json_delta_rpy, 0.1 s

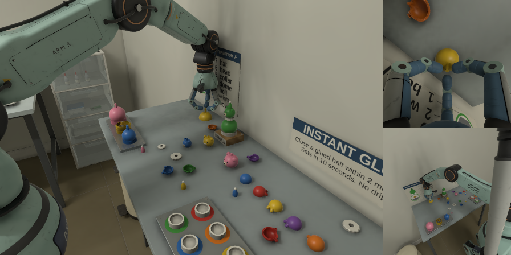R 582 274 836, -1 0 -100, -34 94 0, 18, tips 0 -17 132, 15 9 132, -14 8 132. Base. Camera 145 -501 1239, 38 79 -47, 89 -45 -4

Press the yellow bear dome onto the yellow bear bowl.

{"arm": {"position": {"x": 0.1, "y": 0.1, "z": -2.4}, "grip": 0.11, "thumb": {"thumb_x": 0.0, "thumb_y": -1.1, "thumb_z": -0.4}}}
